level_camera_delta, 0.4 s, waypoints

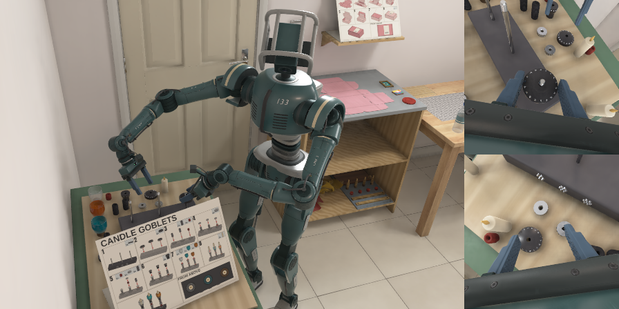R -324 1184 1497, 47 86 -20, -41 1 -91, 71. L -143 1147 1403, -68 70 23, 32 -1 95, 54. Base. Camera 2115, 2 56 83, 100 -3 0

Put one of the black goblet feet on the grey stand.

R500500500 L501551500500500500491 B500500500
